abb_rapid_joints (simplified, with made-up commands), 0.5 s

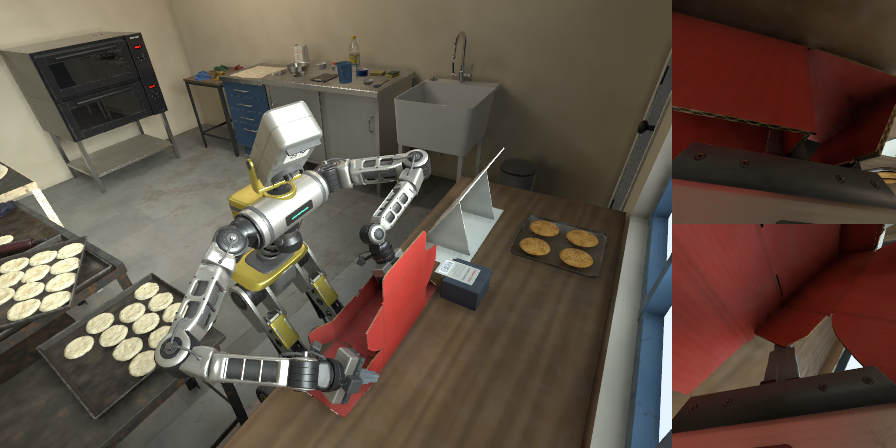R joints 51 64 -56 98 -72 52 -152, 502 -220 51, 34 68 -64, 4 68 74, 0. L joints 101 29 -113 125 -123 75 -77, 419 85 32, 50 1 -87, 0 100 1, 3. Torso joints 314. Base. Camera 798 -638 865, -53 62 -57, 79 60 -9
T_ROB_R: MoveAbsJ [51.3,64.5,-55.6,98.1,-72.0,51.8,-152.1], v10, fine, tool0;
T_ROB_R: g_MoveTo 0.0;
T_ROB_L: MoveAbsJ [101.2,29.5,-113.3,125.0,-122.9,75.4,-76.7], v10, fine, tool0;
T_ROB_L: g_MoveTo 2.7;
Set_torso [313.9];
Set_base [0.0,0.0,0.0];

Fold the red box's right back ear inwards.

T_ROB_R: MoveAbsJ [58.5,63.4,-63.1,123.2,-109.6,61.3,-117.4], v300, fine, tool0;
T_ROB_L: MoveAbsJ [101.2,28.9,-113.4,124.6,-122.4,75.9,-76.8], v10, fine, tool0;
T_ROB_L: g_MoveTo 0.0;
Set_base [-0.1,0.0,0.0];
